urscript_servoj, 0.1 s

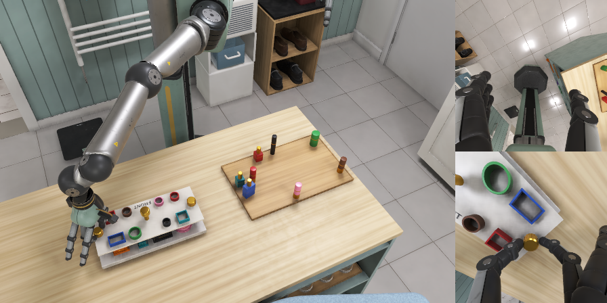R joints 67 116 -125 29 -67 53 116, -170 -847 87, 0 0 -100, -25 -97 0, 25, tips 0 -21 146, 23 104 128, 0 21 149, -23 102 129. L joints 143 10 -119 97 -67 50 -96, 485 28 315, 0 0 -100, 0 -100 0, 126, tips 0 76 145, 23 -74 147, 0 -74 147, -23 -74 147. Torso joints 724. Base. Camera 255 -1425 1122, -6 66 -75, 100 10 0
servoj([1.1750, 2.0214, -2.1798, 0.4976, -1.1642, 0.9237, 2.0190]) # right
rq_move(205) # right
set_thumb([0.000, -0.021, 0.146]) # right
set_index([0.023, 0.104, 0.128]) # right
set_middle([0.000, 0.021, 0.149]) # right
set_ring([-0.023, 0.102, 0.129]) # right
servoj([2.4939, 0.1755, -2.0685, 1.6869, -1.1662, 0.8655, -1.6838]) # left
rq_move(0) # left
set_thumb([0.000, 0.076, 0.145]) # left
set_index([0.023, -0.074, 0.147]) # left
set_middle([0.000, -0.074, 0.147]) # left
set_ring([-0.023, -0.074, 0.147]) # left
set_torso([0.724])
set_base([0.000, 0.000, 0.0000])

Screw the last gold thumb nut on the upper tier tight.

servoj([1.0963, 2.0708, -2.1527, 0.6215, -1.0383, 0.9357, 1.7015]) # right
rq_move(198) # right
set_thumb([0.000, -0.023, 0.145]) # right
set_index([0.023, 0.103, 0.128]) # right
set_middle([0.000, 0.025, 0.149]) # right
servoj([2.4948, 0.1768, -2.0675, 1.6889, -1.1663, 0.8651, -1.6827]) # left
